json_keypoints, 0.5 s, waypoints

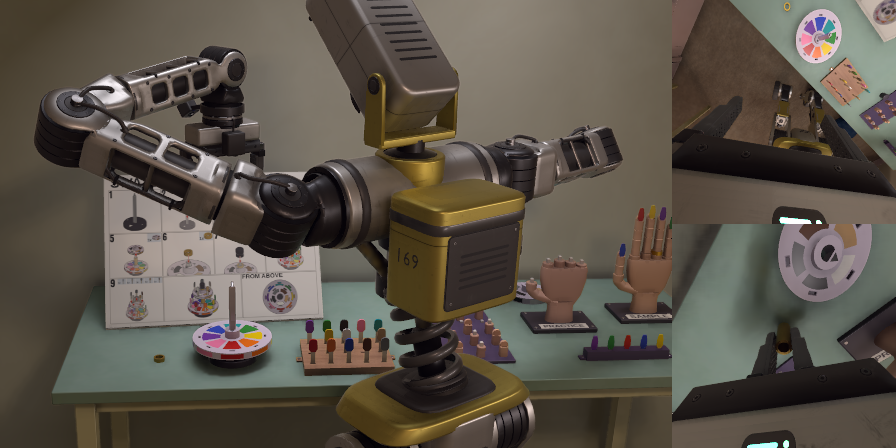R 354 -534 44, 0 0 -100, -89 -46 0, 20. L 296 171 365, 0 0 -100, 0 -100 0, 110. Base. Camera -931 851 774, 76 -57 -31, -59 -81 3
{"right": {"points": [353.9, -534.2, 163.9, 371.6, -525.2, 43.9, 336.3, -543.4, 43.9]}, "left": {"points": [295.8, 170.7, 485.1, 295.7, 105.7, 365.1, 295.7, 235.7, 365.0]}, "base": [0.0, 0.0, 0.000]}

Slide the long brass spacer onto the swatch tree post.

{"right": {"points": [361.8, -463.7, 233.9, 375.4, -454.2, 113.9, 348.4, -473.6, 114.0]}, "left": {"points": [295.1, 170.9, 485.2, 295.1, 105.8, 365.3, 295.2, 235.8, 365.2]}, "base": [-0.1, 0.0, 0.000]}
